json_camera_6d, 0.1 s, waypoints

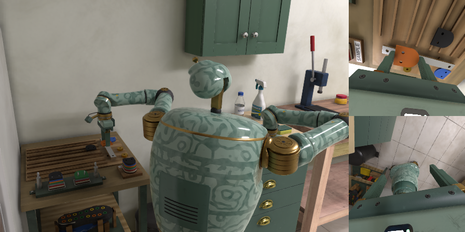R 413 195 1383, -2 94 33, 87 18 -46, 110. L -338 125 1505, -3 94 33, -47 -30 83, 59. Base. Camera 1564, 2 -94 -33
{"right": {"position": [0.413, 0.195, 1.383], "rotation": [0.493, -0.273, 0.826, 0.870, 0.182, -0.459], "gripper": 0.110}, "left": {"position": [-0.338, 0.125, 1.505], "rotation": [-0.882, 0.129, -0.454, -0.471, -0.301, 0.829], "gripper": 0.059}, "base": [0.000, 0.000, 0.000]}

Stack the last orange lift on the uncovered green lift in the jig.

{"right": {"position": [0.413, 0.196, 1.383], "rotation": [0.492, -0.273, 0.826, 0.870, 0.182, -0.458], "gripper": 0.110}, "left": {"position": [-0.358, 0.135, 1.414], "rotation": [-0.860, 0.138, -0.491, -0.509, -0.296, 0.808], "gripper": 0.055}, "base": [0.000, 0.000, 0.000]}
